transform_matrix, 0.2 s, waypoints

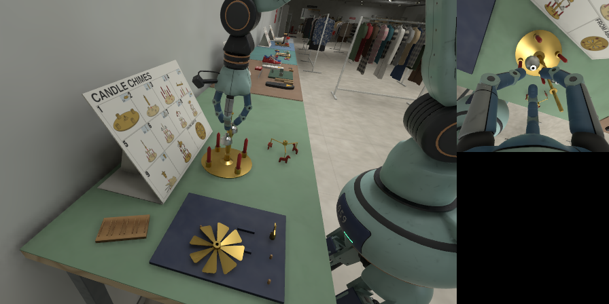R 413 -151 171, 2 -8 -100, -17 -98 8, 28, tips 0 -22 146, 19 11 146, -19 11 146. Base. Camera 440 390 423, -5 -84 -55, -100 1 8
matrix: 0.986 -0.169 0.017 0.413 -0.167 -0.983 -0.083 -0.151 0.031 0.079 -0.996 0.171; gripper: 0.028; thumb: 0.000 -0.022 0.146; index: 0.019 0.011 0.146; middle: -0.019 0.011 0.146
base: 0.000 0.000 0.000

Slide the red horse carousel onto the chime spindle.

matrix: 0.981 -0.193 0.006 0.402 -0.191 -0.978 -0.082 -0.146 0.022 0.079 -0.997 0.208; gripper: 0.030; thumb: 0.000 -0.023 0.146; index: 0.020 0.012 0.146; middle: -0.020 0.011 0.146
